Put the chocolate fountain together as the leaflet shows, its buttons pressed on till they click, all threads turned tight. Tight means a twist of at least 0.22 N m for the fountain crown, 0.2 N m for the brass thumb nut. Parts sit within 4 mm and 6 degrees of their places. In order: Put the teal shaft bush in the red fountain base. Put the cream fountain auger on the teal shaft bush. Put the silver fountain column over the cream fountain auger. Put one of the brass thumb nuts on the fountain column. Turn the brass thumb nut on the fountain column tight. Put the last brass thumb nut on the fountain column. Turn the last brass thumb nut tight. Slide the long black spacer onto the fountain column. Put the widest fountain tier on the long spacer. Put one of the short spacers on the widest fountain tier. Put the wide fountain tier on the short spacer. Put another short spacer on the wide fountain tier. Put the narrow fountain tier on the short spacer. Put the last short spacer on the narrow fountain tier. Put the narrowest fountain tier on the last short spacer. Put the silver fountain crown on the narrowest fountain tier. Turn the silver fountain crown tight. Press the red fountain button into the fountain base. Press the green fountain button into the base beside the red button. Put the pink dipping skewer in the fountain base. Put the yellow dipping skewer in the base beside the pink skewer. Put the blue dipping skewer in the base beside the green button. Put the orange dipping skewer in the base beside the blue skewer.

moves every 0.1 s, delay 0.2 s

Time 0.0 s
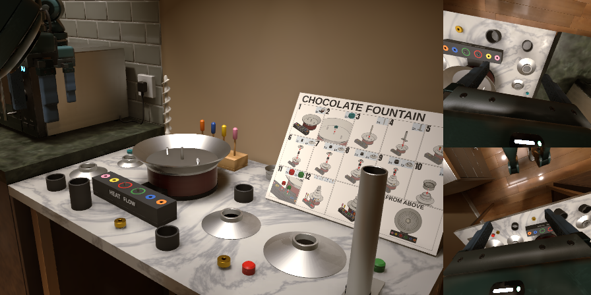C518 R423538416500600500428500569110e446499346 L399552511500600501429500570110e326510494

hold
R500498500 L500498500
R500493500e500493500 L500493500e500493500
R500486500e500485500 L500486500e500486500
R500481500e500481500 L500481500e500481500
R500476500e499479501 L500477500e501479499
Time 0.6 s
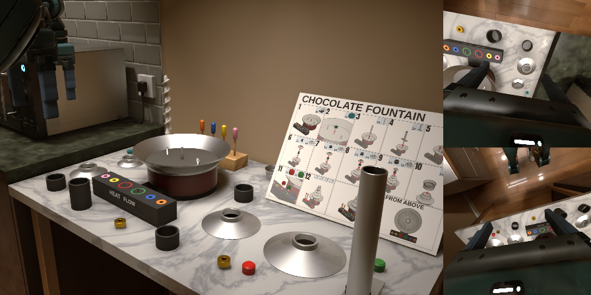C518 R423535416500600500428500569110e446496346 L399548511500600501429500570110e326506494

R500475500e499479501 L500475500e501478499
R499478500e500480500 L500477500e500479500
R500480500e500480500 L500480500e500480500
R500481500e500480500 L500481500e500480500
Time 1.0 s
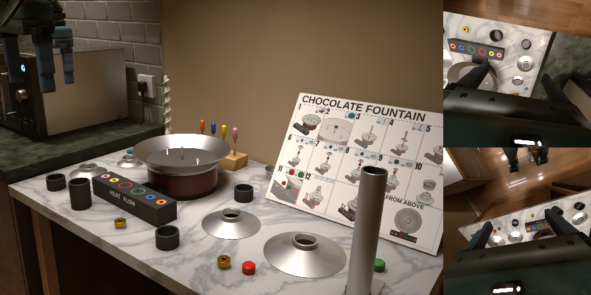C518 R423524416500600500428500569110e446486346 L399538511500600501429500570110e327497493

R500480500e500480500 L500480500e500480500
R500480500e500480500 L500480500e500480500
R500481500e500480500 L500481500e500481500
R500481500e500480500 L500481500e500481500
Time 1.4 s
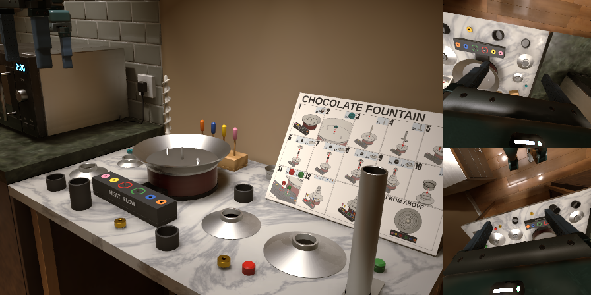C518 R423516416500600500428500569110e446477346 L399529511500600501429500570110e327488493

R500481500e500481500 L500481500e500481500
R500481500e500481500 L500481500e500481500
R500482500e501481500 L500482500e500481500
R500485500e501481499 L500485500e499481501
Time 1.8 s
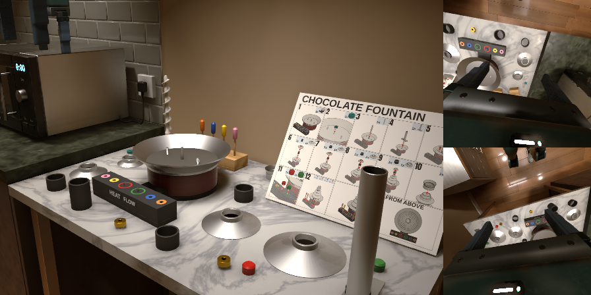C518 R423508416500600500428500569110e446471346 L399521511500600501429500570110e327482493

R500491500e502486499 L500491500e498486502
hold
hold
hold
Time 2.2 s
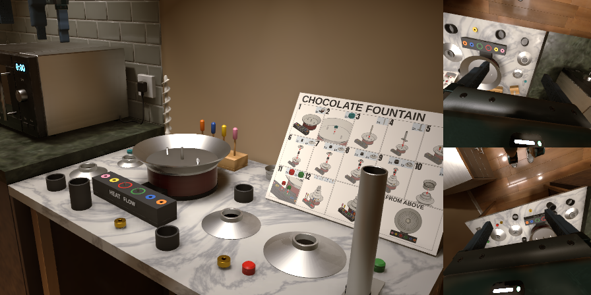C518 R423503416500600500428500569110e446463346 L399516511500600501429500570110e326474494

L500499500
hold
R501500500500502500460 L497504502500499500460
R503502499500507500460 L490516506499498501460
R505505498500512500460 L482528510498497502460
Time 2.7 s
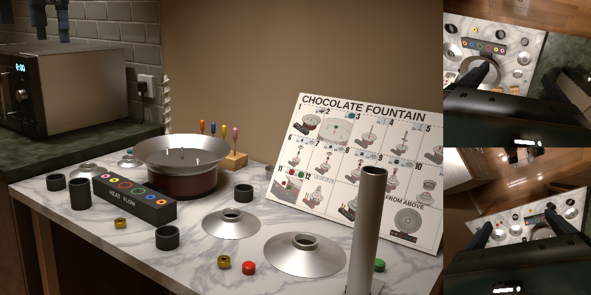C518 R423503416500600500428500569110e446463346 L399516511500600501429500570110e326474494

R507506497500516500464 L477536514498496502460
R508507497500518500500e499500493 L475539516498495501460
R509507496500519501500e498499493 L473542516498495502465
R508507497499519501500e499500493 L473541516498495502500
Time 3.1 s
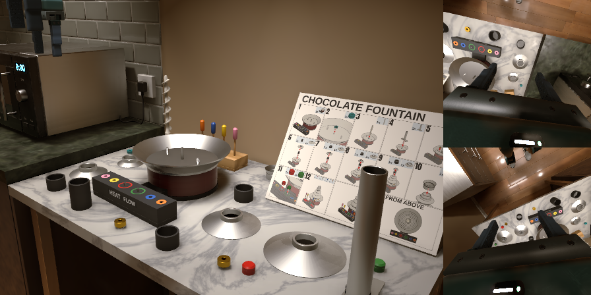C518 R426505415500600500444500583076e446464343 L391529516498600498425500566072e317480500

R508507497500519500500e499501494 L474542516497495502500
R508507497500518500500e502504494 L474542516497495502500e481525511
R509507496500518500500e507508496 L474541515498495502500
R509507496500519500500e507508496 L473541516498494502500
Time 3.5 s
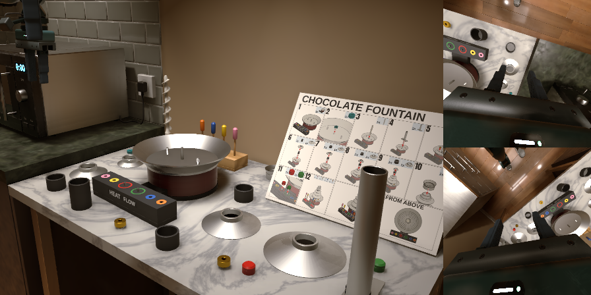C518 R429508414499600500467499594062e446464341 L380546522496600494421500561042e311487503

R509507497500519501500e503504495 L473542516498494502500e483527507
R508507497500518501500e502504496 L474542516498495501500
R508507497499518500500e507509497 L474541516497495501500
R508508496500519500500 L474540515497495502500
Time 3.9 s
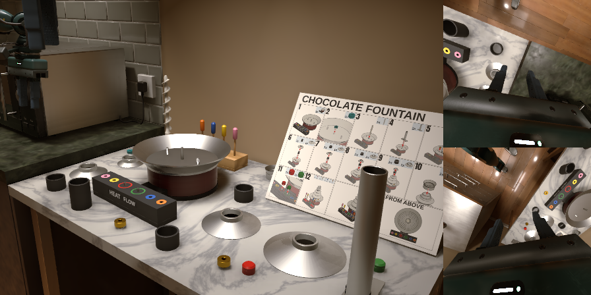C518 R434511412498600501498499600062e448467338 L367567530493599490415500553042e302501508

R509508497500518500500 L475539514498495502500
R508507497500518500500 L478534513498496501500e492523502
R508506497500519500500e506509496 L483526510499497500500
R509507497500519500500 L489517507499498500500
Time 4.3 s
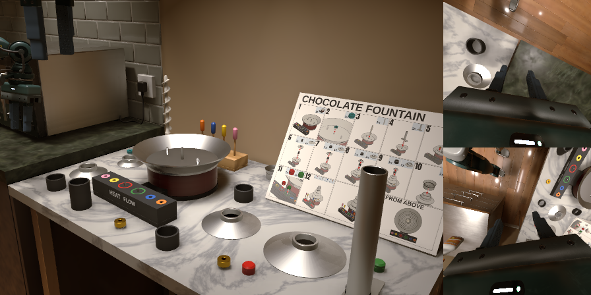C518 R437515411498600501523500597062e450470337 L358583536492599486412500547042e299507508

R509508496500518501500 L496507503500499501500
R508507496500518500500
R508507497500519500500e504507495
R508507497501518500500e506511496
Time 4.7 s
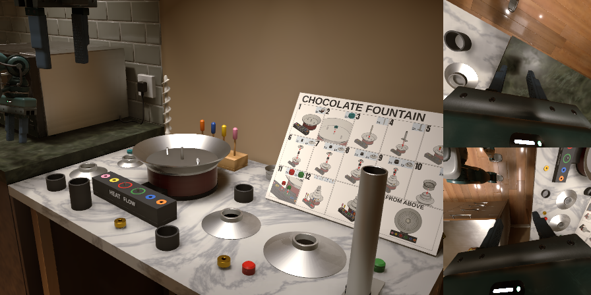C518 R441518409497600501553500585062e452473334 L352591540492598484410500544042e297513509

R509508497501518500500
R509507497500519500500
R508507497500519500500
R508507497500518500500e504508495
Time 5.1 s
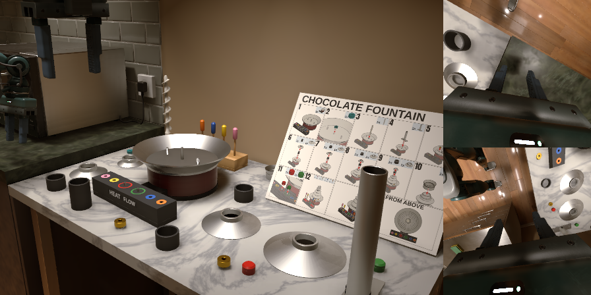C518 R444521408498600503572500569062e454476332 L352591540492598484410500544042e297513509

R509507497500518500500e506511496
R509508497500519500500e503507495
R509507497501519500500
R508507497501518500500
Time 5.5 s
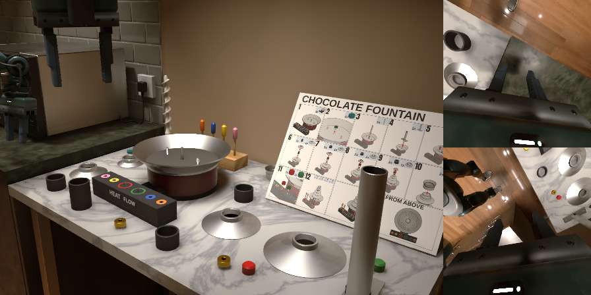C518 R449525406498600503591500542062e455480330 L352590539492598484410500544042e297512509

R508507497500518500500
R509507497500519500500e505511496
R509507497501519500500
R509508496500518500500
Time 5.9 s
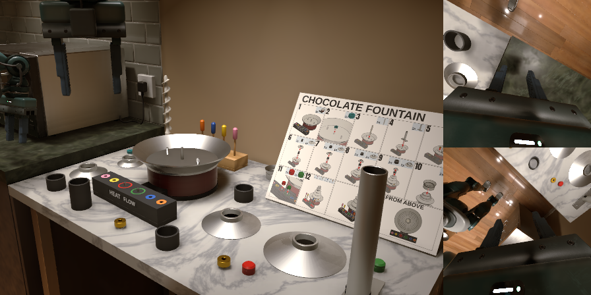C518 R452527405499600504598500518062e456481328 L352590539492598484410500544042e297512509

R509507496500518500500
R509507497500519500500
R508507497500519500500
R509508497501518499500e503510496
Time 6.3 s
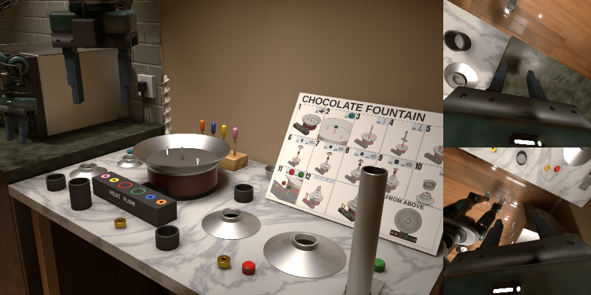C518 R456531403501600505599500486062e457486326 L352591539492598484410500544042e297512509

R509507497501518499500
R509507496500519500500
R508507497500519500500
R508508497500518500500
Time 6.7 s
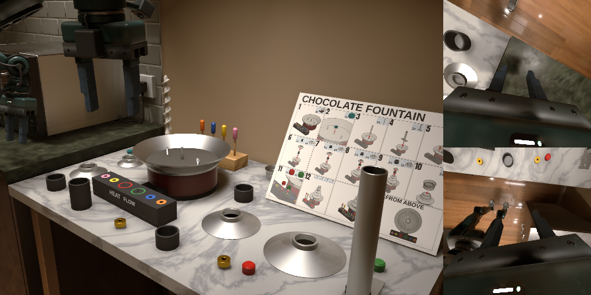C518 R460534402502600506591500458062e458489324 L352591539492598484410500544042e297512509

R509508496500518500500
R509507496500519499500
R509507497500518499500
R508507497500518500500e502507498
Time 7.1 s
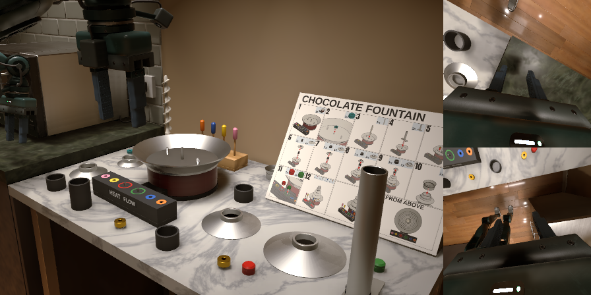C518 R463537401503600505578500437062e458491323 L352591539492598484410500544042e297512509

R509507496501519499500
R509507496501519499500
R509507497500518500500
R508507497500518500500
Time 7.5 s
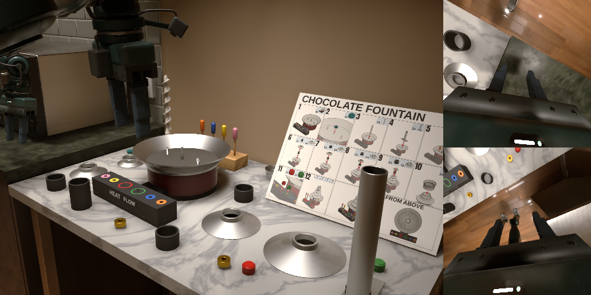C518 R468541399506600504553500415062e459494321 L352591539492598484410500544042e297512509

R508508497500518499500
R509508496500519499500e502508499
R509507496500519500500
R509507496500518500500
